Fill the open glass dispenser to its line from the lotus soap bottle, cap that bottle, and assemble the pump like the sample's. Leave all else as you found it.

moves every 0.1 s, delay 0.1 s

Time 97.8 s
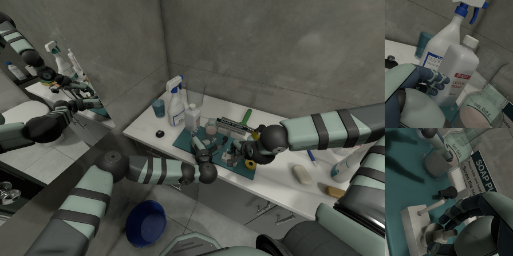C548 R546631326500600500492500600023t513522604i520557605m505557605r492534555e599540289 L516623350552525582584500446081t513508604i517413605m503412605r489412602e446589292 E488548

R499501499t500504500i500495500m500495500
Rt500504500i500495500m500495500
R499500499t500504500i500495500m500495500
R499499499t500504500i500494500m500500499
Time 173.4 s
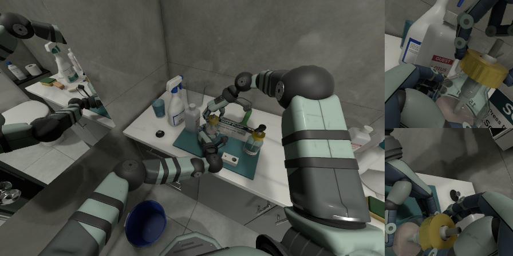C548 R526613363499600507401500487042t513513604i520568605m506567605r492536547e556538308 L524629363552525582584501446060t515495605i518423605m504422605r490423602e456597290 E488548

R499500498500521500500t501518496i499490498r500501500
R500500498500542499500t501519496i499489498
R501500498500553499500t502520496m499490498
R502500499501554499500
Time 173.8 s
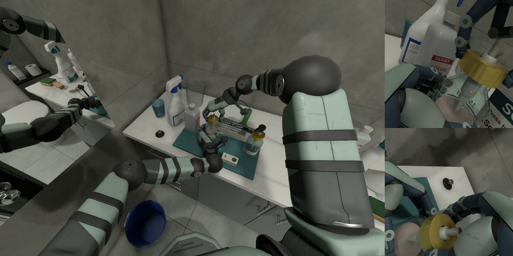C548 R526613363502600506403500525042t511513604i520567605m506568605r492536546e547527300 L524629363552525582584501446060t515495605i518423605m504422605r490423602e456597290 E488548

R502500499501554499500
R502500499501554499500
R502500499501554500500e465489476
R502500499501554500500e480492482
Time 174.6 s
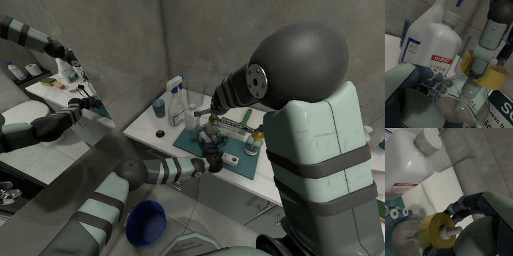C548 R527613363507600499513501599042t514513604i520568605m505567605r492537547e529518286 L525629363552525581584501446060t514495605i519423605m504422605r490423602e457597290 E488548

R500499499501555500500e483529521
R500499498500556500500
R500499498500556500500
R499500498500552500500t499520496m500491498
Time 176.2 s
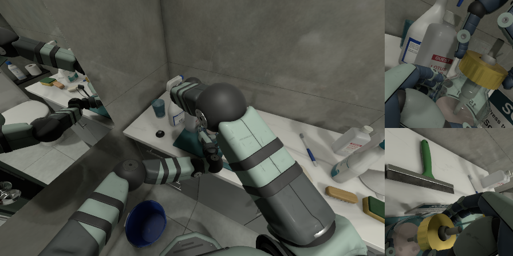C548 R526613364501600493598500520045t513510604i521568605m506567605r492537547e515541297 L524629363552525581584501446060t515496605i518423605m504423605r490424602e456597290 E488548

R499500500500488500500i500501500m500501500
R501500500500473500500t499495500i500505500m500505500
R501500499500458500500t499493500i500506500m500508500r500499504
R500499498501450501500i499504500m500506500
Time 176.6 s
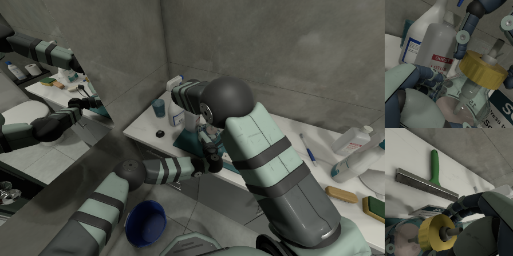C548 R527614364503600493592500539048t513508604i521570605m506569605r492537547e518536296 L524629363552525581584501446060t515496605i518423605m504423605r490424602e457597290 E488548

R499499498501448501500t499498500m500502500r500499504
R499499498500448501500t500501500r500499504
R500500498500449501500r500499504
R501500499500449502500r500499504
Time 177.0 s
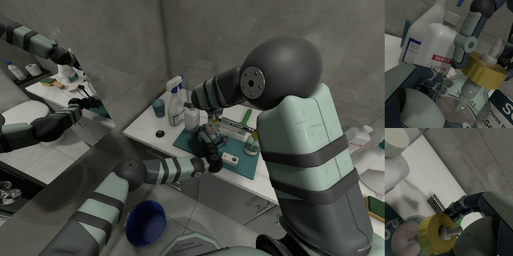C548 R526614364505600497542501591058t512504604i520574605m506574605r492535551e531521290 L524629363552525582584501446060t515495605i518423605m504423605r490424602e456597290 E488548

R501500499499449501500
R500500499499448501500
R499500499499448501500
R500499499499448501500
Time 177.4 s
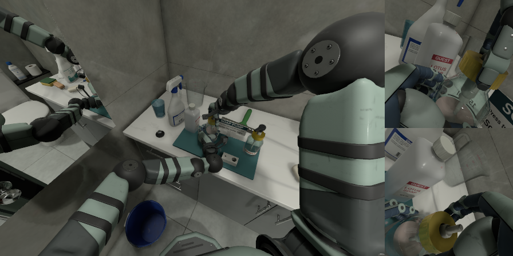C548 R526614363504600500470501595057t513505604i520574605m506574606r492534555e550517291 L524629363552525582584501446060t515495605i518423605m504423605r490424602e456597290 E488548

R499499499499448501500
R499500499498448501500
R499500499498448501500
R498499499499448501500
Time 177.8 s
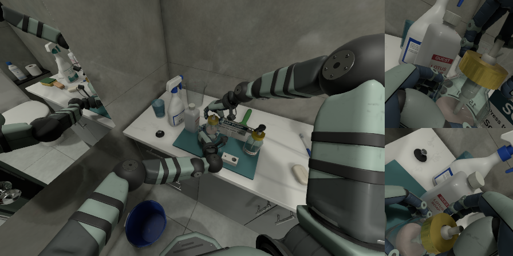C548 R526614363501600501413501549057t513505604i520574605m506574606r492534555e563524297 L524629363552525582584501446060t515495605i518423605m504423605r490424602e456597290 E488548

R498499498499452501500
R499500498499469500500
R500500498
hold
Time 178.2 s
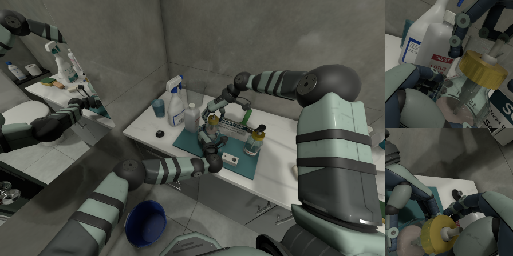C548 R526614363500600501401500488057t513505604i520574605m506574606r492534555e565538306 L524629363552525582584501446060t515496605i518423605m504423605r490424602e456597290 E488548

hold
hold
hold
hold
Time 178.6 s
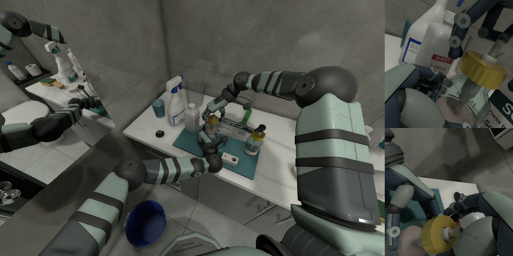C548 R526614363500600500401500486057t513505604i520574605m506574606r492534555e565538306 L524629363552525582584501446060t515495605i518423605m504423605r490424602e456597290 E488548

R499499499500501500500t500502500i500498500m499499500
R499499499500502500500t500505500i500495500m499495500
R499499499500503500500t500508500i500492500m500492500
R499500499500504500500t500510500i500495500m500489500
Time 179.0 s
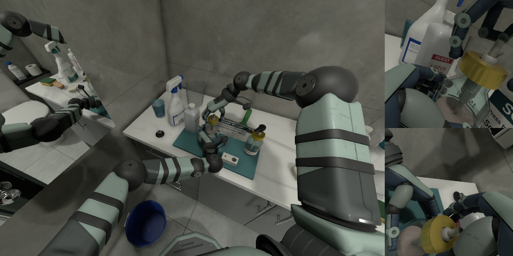C548 R526613363500600500401500488054t513506604i520572605m505573606r492534555e565538306 L524629363552525582584501446060t515495605i518423605m504423605r490424602e456597290 E488548

R500500498500507500500t500505500i500495500m500495500
R500500499500513500500i500498500m500498499
R500500499500528499500t501513498i500493499m500493497r500500499
R500500499500543499500t503524495i499489498m500488496r500500497
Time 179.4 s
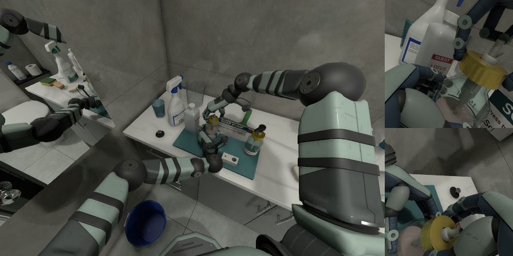C548 R526613363500600500400500499044t512511605i520567605m505568606r492534555e565535305 L524629363552525582584501446060t515496605i518423605m504423605r490424602e456597290 E488548

R501500499501550499500t503527494i499487498m499486497
R501500500501551500500t503527494i498485498m499484497
R501500500501551499500m499484496r500500498
R501500500501552499500r500500498
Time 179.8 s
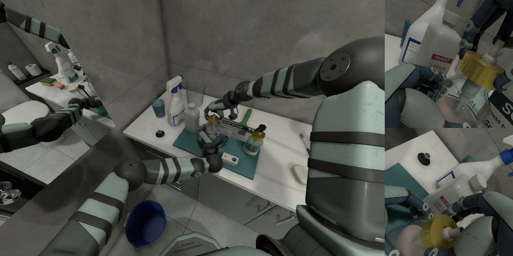C548 R526614363500600499421500561041t512513604i520567605m505568605r492534552e562523296 L524629363552525581584501446060t515496605i518423605m504423605r490424602e456597290 E488548

R501500500501552499500r500500498e467488489
R501500500501552500500
R501499500501552500500r500500498
R501499500501552499500
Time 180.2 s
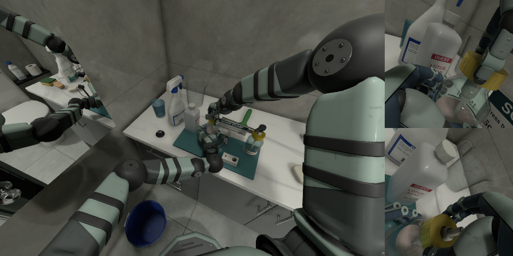C548 R526614363500600499482500598041t514513605i520567605m505568605r492534550e549517290 L525629363552525581584501446060t515496604i518423605m504423605r490424602e457597290 E488548

R500499500500552499500
R500499500500552500500t500527493r500501498
R500499499501552500500
R500499499501553500500
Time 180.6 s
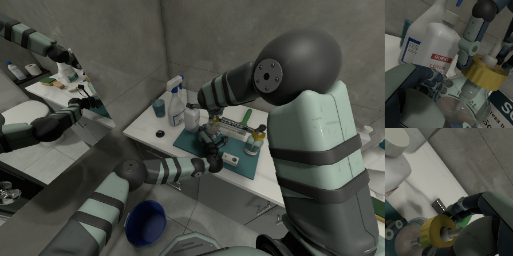C548 R526614364500600499560501580041t514512605i520566605m505567605r492535548e528524292 L525629363553525581584501446060t515496604i519423605m504423605r490424602e457597290 E488548

R500500499500553500500
R499500498500550500500
R498500497500532500500
hold
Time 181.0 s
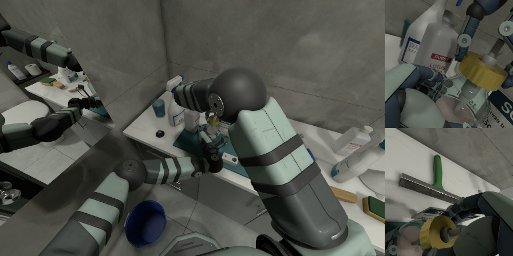C548 R527614364500600500596500528041t514512605i520565605m505566605r492535547e518536296 L525629363553525581584501446060t515496604i518423605m504423605r490424602e457597290 E488548

R499500497500502501500
hold
hold
hold
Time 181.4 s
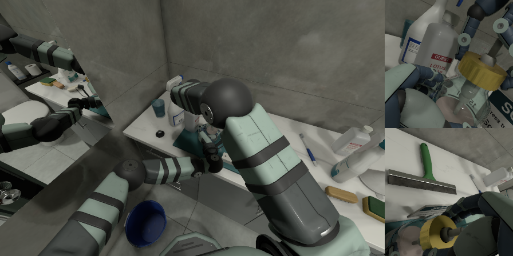C548 R526614364499600500599500517041t513512605i520565605m505566605r492535547e517539297 L524629363552525581584501446060t515496604i518423605m504423605r490424602e456597290 E488548

Ri499487497m500487496r499501500
Rt500527493m500487497
R499500498499499500500t500513498i499494499m500494499
R498500498499498500500t500499500i499500500m499500500r501499500
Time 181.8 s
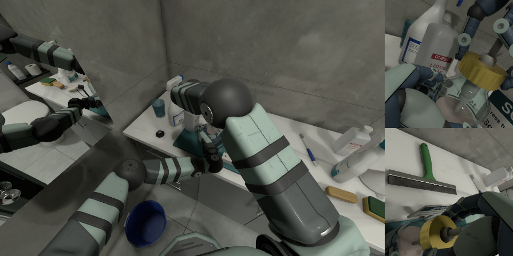C548 R526614364500600500599500517041t513512605i520565605m505566605r491536547e517539297 L524629363552525581584501446060t515496605i518423605m504423605r490424602e456597290 E488548

R498500498499497500500i500501500r501499500
R498500498500497500500i500501500m500501500
R499500498500495500500t499500500i500501500m500501500
R499500498500491500500t500499500i500501500m500502500
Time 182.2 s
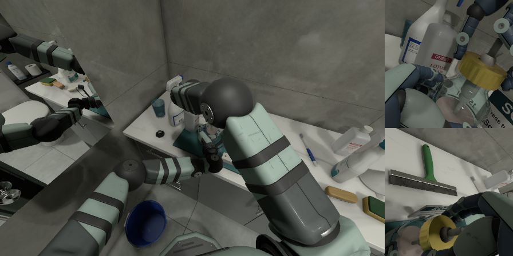C548 R526614364500600500598500520045t514509605i520567605m505568606r492535547e517539297 L524629363552525581584501446060t515496605i518423605m504423605r490424602e456597290 E488548

R500499499499479500500t499495500i500505500m500505500r500500501
R501499499499463500500t499493500i500508500m500507500r500499504
R501498499500452500500t499495500i500506500m500505500r500498505 Lt501453486i499527497r500506500
R500499498500449500500t500499500i500502500m500502500r500498505
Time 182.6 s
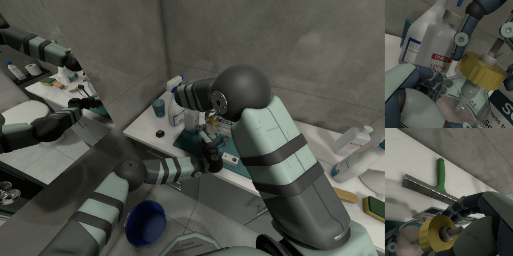C548 R526614364500600499587500548054t513506605i520572605m505572606r492535548e522530295 L524629363552525581584501446060t515496605i518423605m504423605r490424602e457597290 E488548

R500500499500449500500t500501500r500500504
R500500499500449500500m500499500r500501503
R500499499500449500500
R500499499499448500500
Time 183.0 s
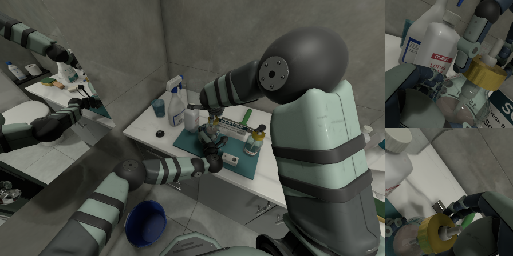C548 R526614364500600499532501595057t513505605i520574605m505574606r492534554e537519290 L524629363552525581584501446060t515496605i519423605m504423605r490424602e456597290 E488548

R500500499499448500500r500500501
R500500499500448500500
R499500499500448500500
R498500499499448500500
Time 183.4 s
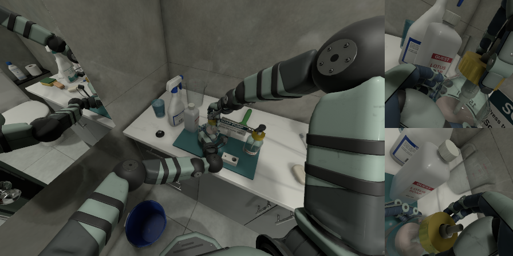C548 R526614363500600499459501591057t513505605i520574605m505574606r492534555e555518292 L524629363552525582584501446060t515495605i519423605m504423605r490424602e456597290 E488548

R498500499499448500500
R499499499500448500500
R499499498500448501500
R498499498500449501500
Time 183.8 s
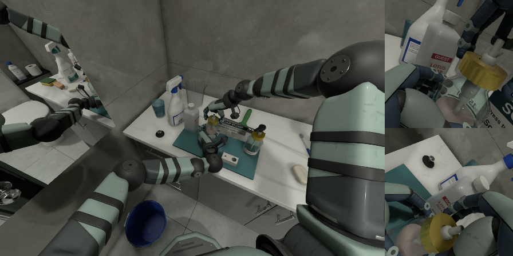C548 R526614363501600500408501539057t513505605i520574605m505574606r492534555e564527299 L524629363552525581584501446060t515496605i519423605m504423605r490424602e456597290 E488548

R499500498500462500500
R500500498500482500500
R499499498499495500500 L498501499
hold
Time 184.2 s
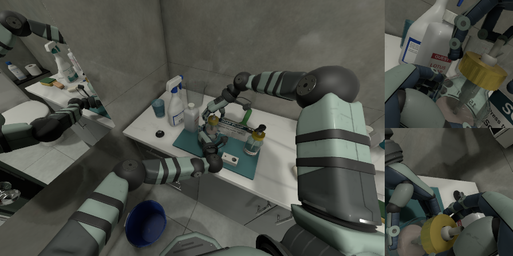C548 R526614363500600501401500486057t513505605i520574605m505574606r492534555e566539306 L524629363552525582584501446060t515496605i519423605m504423605r490424602e456597290 E488548

hold
hold
hold
R499499498
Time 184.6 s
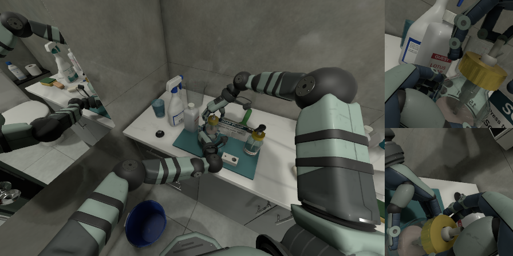C548 R526614363500600500401500486057t513505605i520574605m505574606r492534555e565539307 L524629363552525581584501446060t515496605i519423605m504423605r490424602e456597290 E488548

R498499498
hold
hold
hold
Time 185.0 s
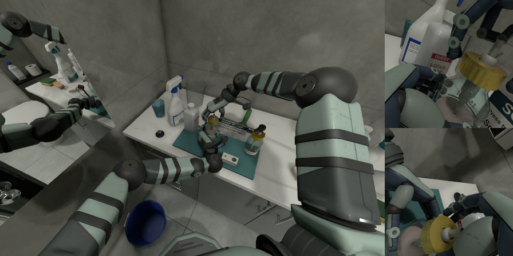C548 R526614363500600500401500486057t513505605i520574605m505574606r492534555e565539306 L524629363552525582584501446060t515496605i519423605m504423605r490424602e456597290 E488548

hold
hold
R499500498500501500500t500502500i500497500m500496500
R499500498500503500500t500506500i500494500m500493500
